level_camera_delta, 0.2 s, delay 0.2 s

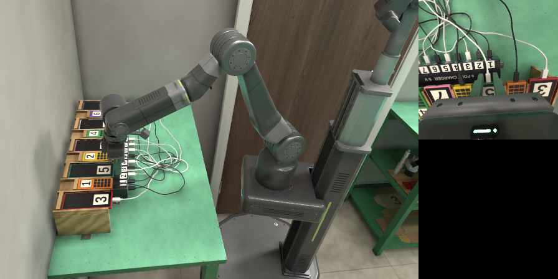R -211 782 829, 0 100 0, 17 0 -99, 21. Camera 895, 7 61 79, 99 -11 0

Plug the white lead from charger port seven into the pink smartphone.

R518479528500511499500
